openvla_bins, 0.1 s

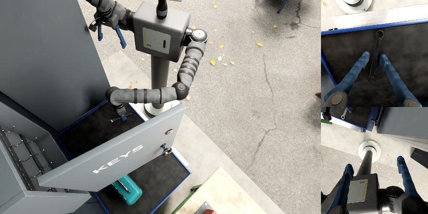R -255 -346 989, -4 44 90, -94 -33 12, 124. L -237 53 1164, -4 44 90, 43 82 -38, 30. Camera 1093, 4 -44 -90

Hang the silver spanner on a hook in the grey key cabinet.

128 128 128 128 128 128 255 128 128 128 128 128 128 42
